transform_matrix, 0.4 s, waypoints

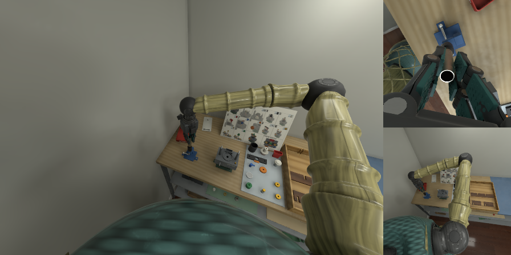R 599 39 1075, 0 0 -100, 52 -85 0, 17. Base. Head 3 46. Camera 131 4 1655, 69 3 -72, 5 -100 0
matrix: 0.852 0.523 0.002 0.599 0.523 -0.852 0.000 0.039 0.001 0.001 -1.000 1.075; gripper: 0.017
base: 0.000 0.000 0.000
head: 0.049 0.802

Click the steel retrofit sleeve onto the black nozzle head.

matrix: 0.852 0.523 0.002 0.600 0.523 -0.852 0.002 0.039 0.003 0.000 -1.000 1.053; gripper: 0.000
